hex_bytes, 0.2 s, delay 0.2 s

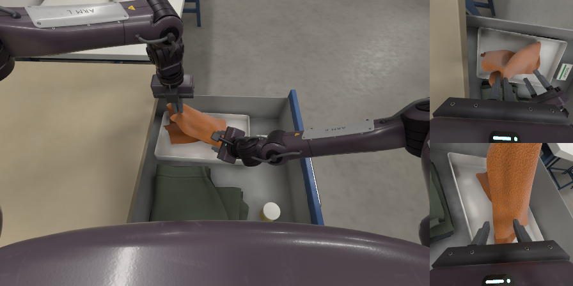R 11 653 380, -43 70 57, 33 -47 82, 52. L -115 514 418, 0 100 0, 100 0 0, 5. Base. Head 0 60. Camera 731, 0 87 49, 100 0 0

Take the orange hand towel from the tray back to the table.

80C80588A80080080087C800800800800800800F66800800800800800
